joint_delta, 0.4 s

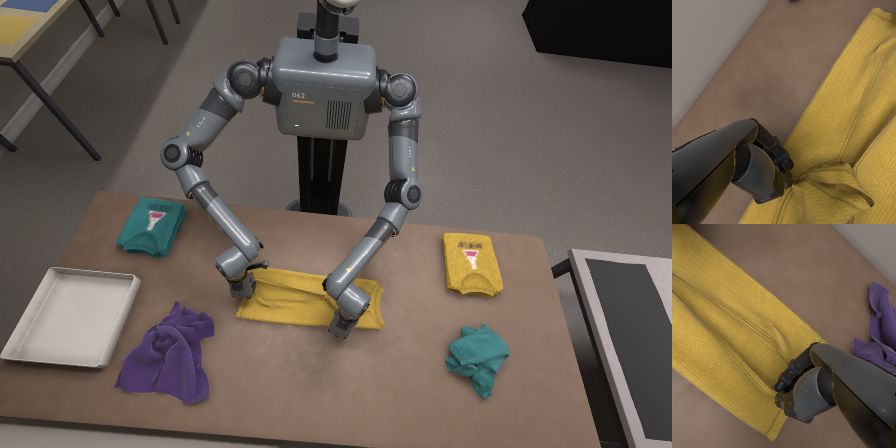R joints 39 49 -59 92 59 -76 49, 519 -204 32, -59 2 -81, 81 -3 -59, 0, tips 18 44 121, 25 58 125, 6 57 124, -13 54 121. L joints 49 19 -48 57 48 -75 15, 625 106 41, -46 17 -87, -80 34 49, 0, tips 16 -40 121, 24 -57 125, 6 -57 125, -13 -56 121. Torso joints 742. Base. Camera 872 21 1085, -49 5 -87, -4 100 7

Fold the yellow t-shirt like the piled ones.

R445544499591362580576519t499485502i501505500m500506501r499509500 L437541515607438561559521t500513502i501491501m500491500r499491500
